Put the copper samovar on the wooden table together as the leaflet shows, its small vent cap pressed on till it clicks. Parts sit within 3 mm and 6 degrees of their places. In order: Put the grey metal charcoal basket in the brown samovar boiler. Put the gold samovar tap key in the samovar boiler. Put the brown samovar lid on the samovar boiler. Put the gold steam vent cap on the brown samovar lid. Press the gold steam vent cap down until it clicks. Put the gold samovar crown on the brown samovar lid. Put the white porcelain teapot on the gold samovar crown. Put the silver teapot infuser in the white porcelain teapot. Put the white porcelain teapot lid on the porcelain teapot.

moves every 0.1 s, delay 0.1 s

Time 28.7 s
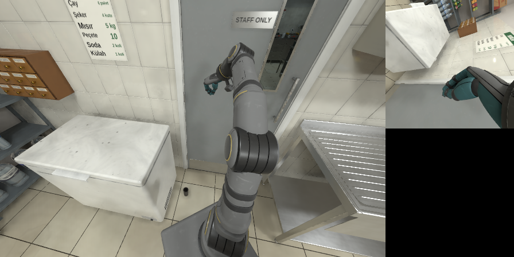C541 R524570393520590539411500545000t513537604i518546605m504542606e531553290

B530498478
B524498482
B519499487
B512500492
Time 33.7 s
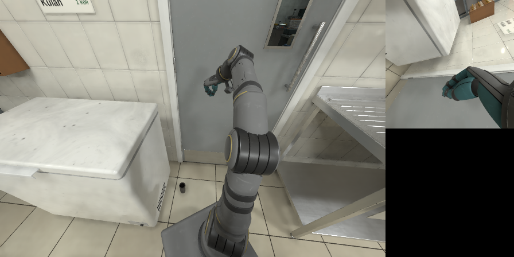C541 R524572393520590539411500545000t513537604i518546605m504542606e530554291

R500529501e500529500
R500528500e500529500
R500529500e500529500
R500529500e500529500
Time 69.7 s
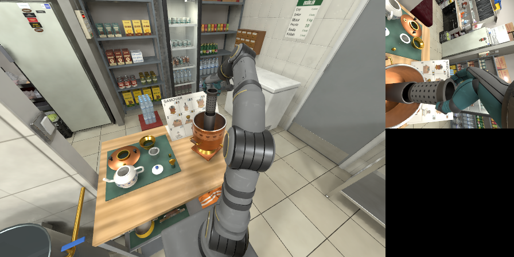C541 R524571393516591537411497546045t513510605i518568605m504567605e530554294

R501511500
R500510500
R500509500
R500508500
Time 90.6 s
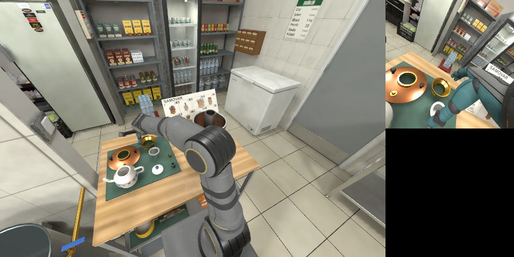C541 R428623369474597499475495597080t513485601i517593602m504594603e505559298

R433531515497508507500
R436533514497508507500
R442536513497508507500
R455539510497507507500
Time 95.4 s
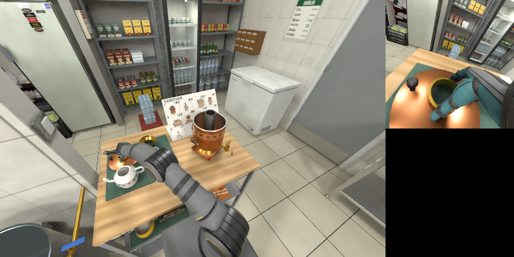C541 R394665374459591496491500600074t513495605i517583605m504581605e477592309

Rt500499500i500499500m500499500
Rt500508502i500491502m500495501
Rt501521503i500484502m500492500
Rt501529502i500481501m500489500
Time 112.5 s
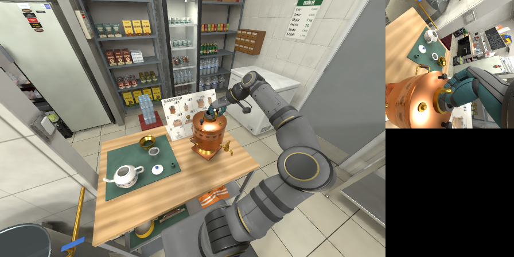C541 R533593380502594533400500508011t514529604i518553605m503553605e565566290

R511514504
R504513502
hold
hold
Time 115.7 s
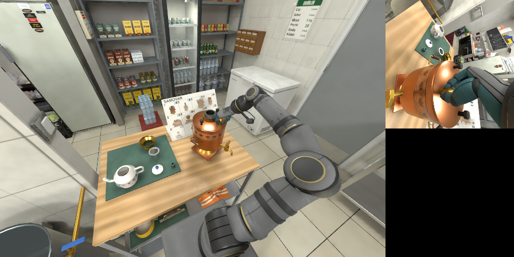C541 R538605381503593536400501507009t516531603i517552605m504553605e568569288

R500495502
hold
Rt499507497i500494498m500498499
hold
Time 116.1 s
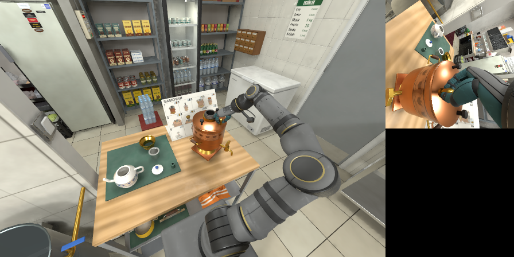C541 R538604381504593536400501508009t515531603i518552605m504554606e568568288

hold
Rt500508498
R499499501
R499496501
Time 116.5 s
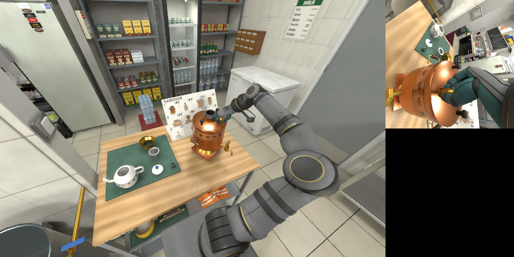C541 R538604381504593536400501508010t514530604i518552605m504554605e568568288

R499492501
R499489501
R500488500
R500491500
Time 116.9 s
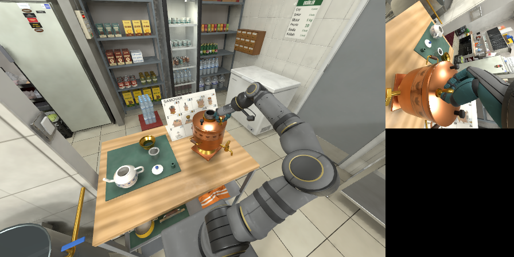C541 R538602381504593536400501508010t514530604i518552605m504554605e567568288

hold
hold
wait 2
R500501501498500502500t501510496i499494498
R501502501496500503500
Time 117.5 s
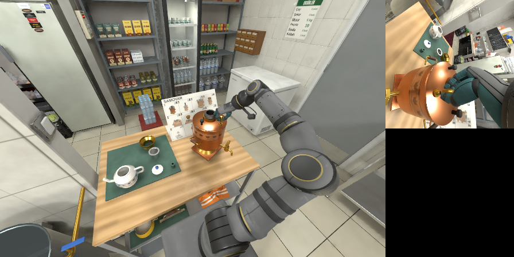C541 R538600381504593536400501508010t514530604i518552605m504554605e567568288

R502504501494500505500i499493498m500497499
R502505501493500506500
R501506501494500505500
R501506501
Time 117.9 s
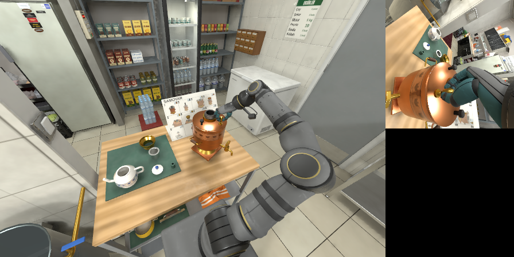C541 R538602381499595531400497508009t514531603i517552605m504554605e568570291

R500508501
R500509500
R500509500499500500500
R500509500
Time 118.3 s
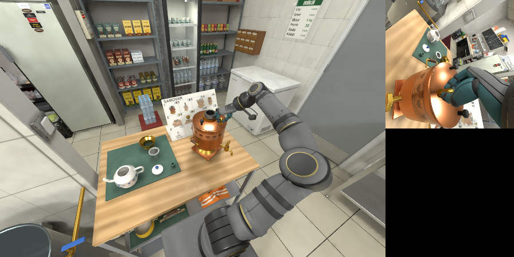C541 R538604381498596528400495508009t514531603i517552605m504554605e568571292

R500508501
R500508501
R500508501t500510496m500496499
R500509501t501511496i500491497
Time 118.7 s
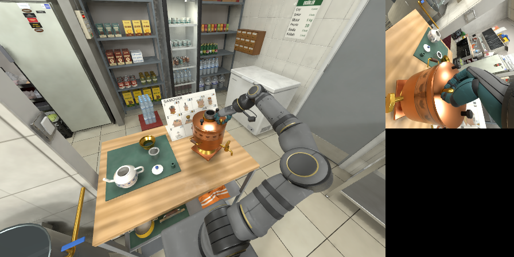C541 R538606381497596528400495508009t514531603i517552605m504554605e569571292

Rt501513496i500490497m500495499
Rt502514495i500490497
R500504502
R500501502
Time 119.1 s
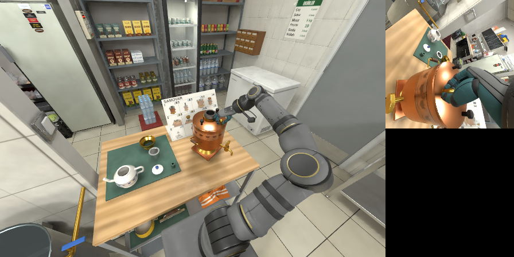C541 R538606381497596528400495508008t513531603i517551605m503554606e569571292

R500498502
R500495501
hold
hold
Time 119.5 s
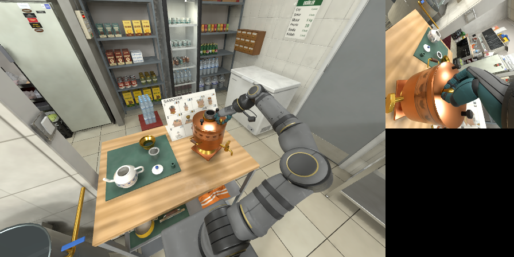C541 R538605381497596528400495508008t514532603i517552605m503554606e569571292

R500498501t500508497i500493498m500496498
hold
hold
hold
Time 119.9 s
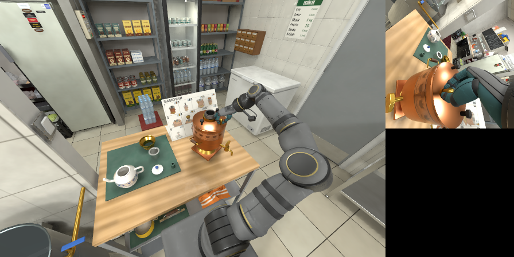C541 R538605381498596528400495508009t514531603i518552605m503554606e569571292

R500495501
R500491501
R499488501
R499488501t500510496i499491497m501495498
Rt500509497i499493498m501496499
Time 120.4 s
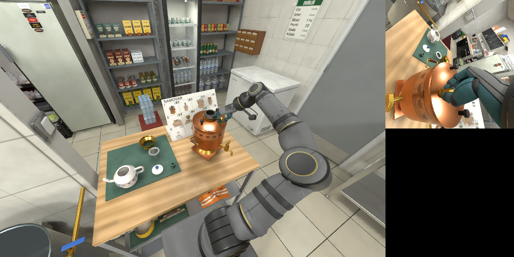C541 R538603381498596528400495508008t514531603i518551605m503554606e568570292

Rm501495499
R500498500
hold
hold
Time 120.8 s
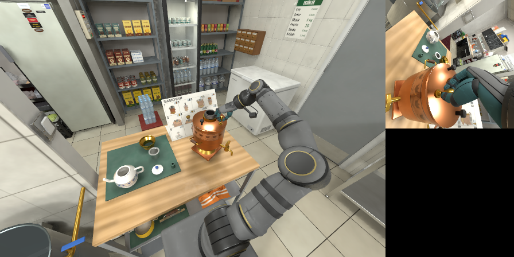C541 R538601381498596528400495508008t514531603i517550605m503554606e568570292

hold
R500501501498500501500t501510497m500495498
R500501501496500503500t501511496i500494498
R500502501493500505500t501512496i500493498m500494498
R500503501490500507500
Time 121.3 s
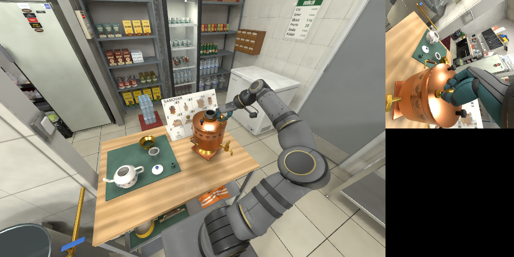C541 R538601381496597526400494508007t514532603i518550605m503554606e568571294

R500504501489500506500
R500504501491500505500m501493497
R500505501494500503500
R499506500497500502500
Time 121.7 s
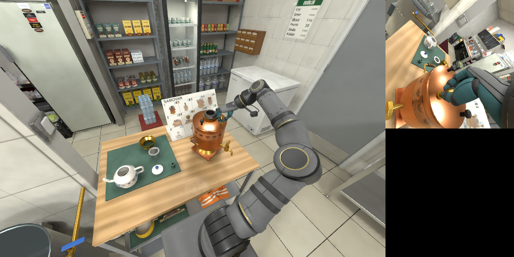C541 R538602381490598516401489509006t514532603i518549605m503554606e568573298

R500508500
R500508500
R500509500
R500508500
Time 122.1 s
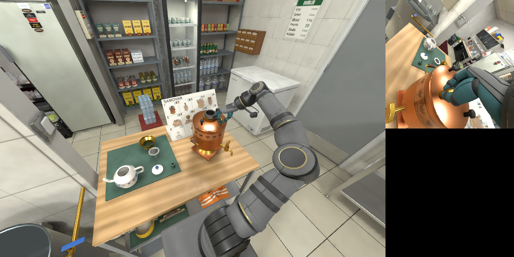C541 R538605381489598514401487509007t514532603i518549605m503554606e569574298

R499508500
R499507501
R500509501t501513495i499493497m501492497
R500510501t501515494i499492497
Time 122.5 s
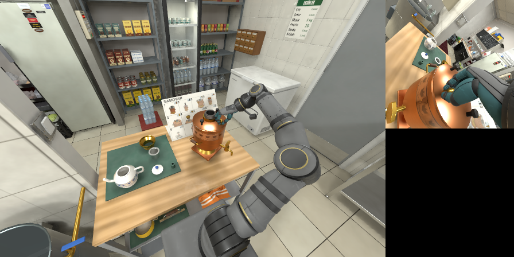C541 R538606381488598514401487509006t514532603i518549605m503554606e569574298

Rt501516493i499491496m501491496
hold
R499505501t501514495i499490496m501491497
R499502502
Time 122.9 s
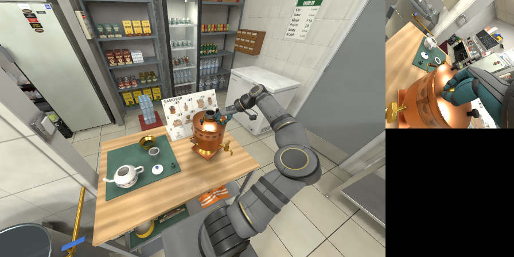C541 R538607381488598515401487509006t514533603i518549605m503554605e569575298

R499499502
R499496502
hold
R500497501
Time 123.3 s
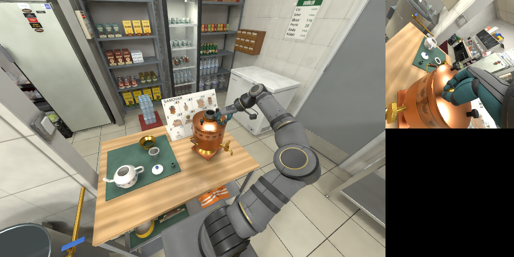C541 R538606381489598514401487509005t514533603i517547604m503554606e569574298

Rt500512495i500494498m500492497
Rt500510496i500496498m500493497
hold
hold
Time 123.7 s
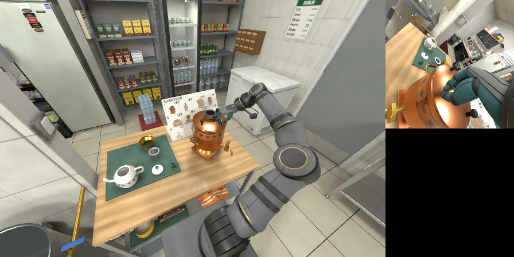C541 R538605381489598514401487509006t514532603i518548604m503554606e569574298

Rt500505499i500498500m501497499
Rt500500501i500499500m500500501
Rt500499500i500501500m500501500
Rt500499500i500501500m500501500
